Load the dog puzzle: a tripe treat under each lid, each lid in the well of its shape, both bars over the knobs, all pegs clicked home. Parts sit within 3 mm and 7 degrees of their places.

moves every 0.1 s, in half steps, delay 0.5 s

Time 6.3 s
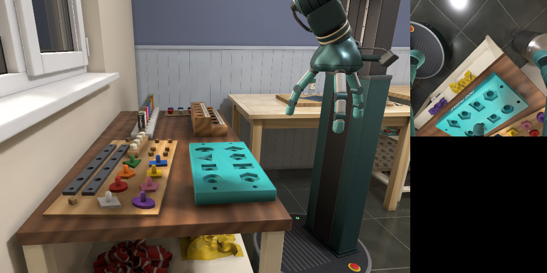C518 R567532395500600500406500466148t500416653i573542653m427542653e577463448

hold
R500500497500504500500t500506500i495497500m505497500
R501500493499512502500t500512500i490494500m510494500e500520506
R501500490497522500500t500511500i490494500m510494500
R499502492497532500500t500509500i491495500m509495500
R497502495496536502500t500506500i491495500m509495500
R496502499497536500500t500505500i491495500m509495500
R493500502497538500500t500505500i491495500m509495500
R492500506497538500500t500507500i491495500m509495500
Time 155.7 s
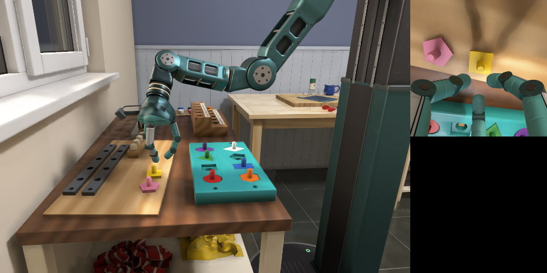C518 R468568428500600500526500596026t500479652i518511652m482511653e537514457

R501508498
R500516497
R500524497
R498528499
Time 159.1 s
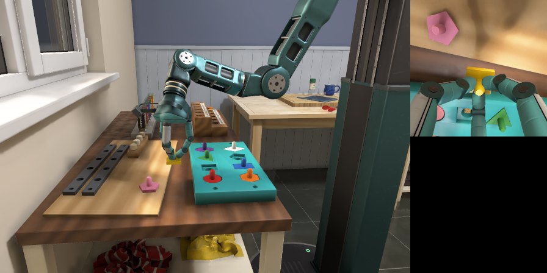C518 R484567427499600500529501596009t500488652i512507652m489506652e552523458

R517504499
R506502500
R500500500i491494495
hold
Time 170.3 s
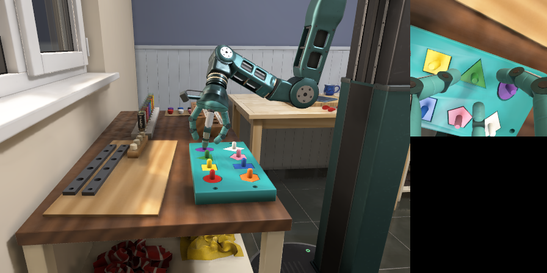C518 R497562445480598497505504600055t500464652i531518652m469518652e571530466

R392494495503486524500
R395494495503486521500
R407494495503486518500
R422496497503490518500
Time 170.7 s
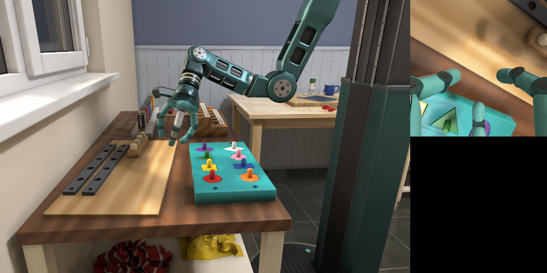C518 R475561445467594495494503600055t500464652i531518652m469518652e559526466

R444498498503494513500
R469498497502494507500
R487498500503494505500
R497498500506490502500
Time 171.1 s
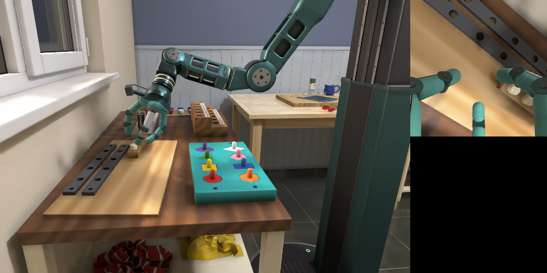C518 R449560444453588492481498598055t500464652i531518652m469518652e539516466

R500500500510482501500
R500500500516474503500
R500500500523466504500
R501500498527458505500
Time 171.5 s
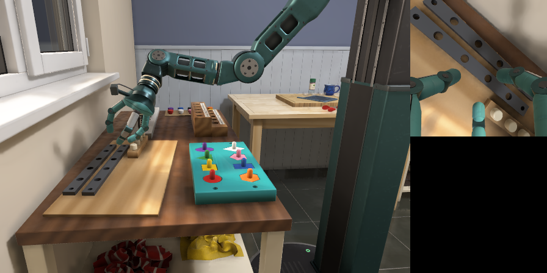C518 R441559443447584492477495597055t500464652i531518652m469518652e533511466

R500500500532450506500
R500500500536442504500
R500498500540436505500
R500500500545430506500
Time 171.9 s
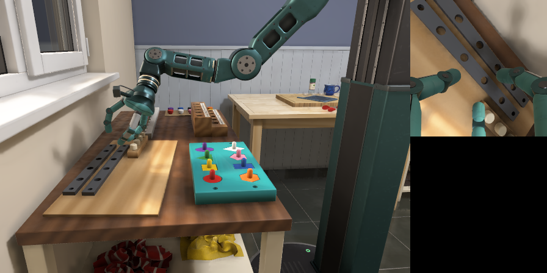C518 R441559443447584492459483590055t500464652i531518652m469518652e530509465

R500500500549424507500
R500498497550420508500
R500498497550418508500
R500500500553418508500
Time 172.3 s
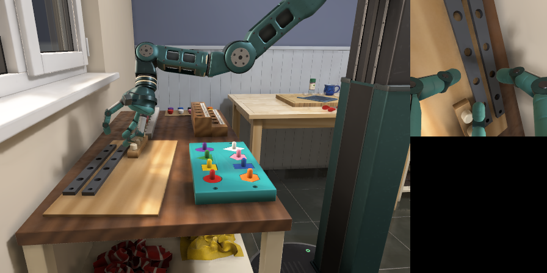C518 R441559443447584491428461558055t500464652i531518652m469518652e525503463

R500500500555416509500
R500500500553416508500
R500500500553416508500
R500500500552418510500
